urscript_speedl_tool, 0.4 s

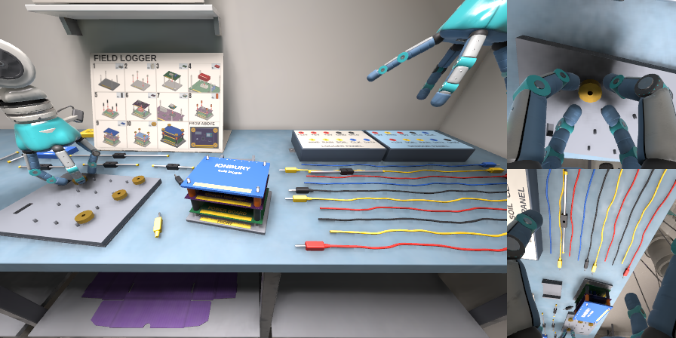R 301 60 308, -15 99 -2, -56 -10 -82, 116, tips 0 -65 123, 96 0 109, 0 65 123, -96 0 109. L -400 226 308, -1 100 -1, 62 1 78, 35, tips 0 24 123, 24 0 123, 0 -24 123, -24 0 123. Base. Head 0 34. Camera 264, 0 57 82, 100 0 0

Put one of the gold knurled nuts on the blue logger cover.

speedl(in_tool([0.001, 0.002, -0.001, 0.00, 0.00, 0.00]), a=5) # right
rq_move(21) # right
set_thumb([0.000, 0.000, 0.000]) # right
set_index([0.000, 0.000, 0.000]) # right
set_middle([0.000, 0.000, 0.000]) # right
set_ring([0.000, 0.000, 0.000]) # right
speedl(in_tool([-0.001, 0.000, 0.023, 0.00, 0.00, 0.00]), a=5) # left
rq_move(186) # left
set_thumb([0.000, -0.007, -0.001]) # left
set_index([-0.003, 0.000, -0.001]) # left
set_middle([0.000, 0.004, 0.000]) # left
set_ring([0.003, 0.000, -0.001]) # left
set_base([0.000, 0.000, 0.000])
set_head([0.00, 0.00])
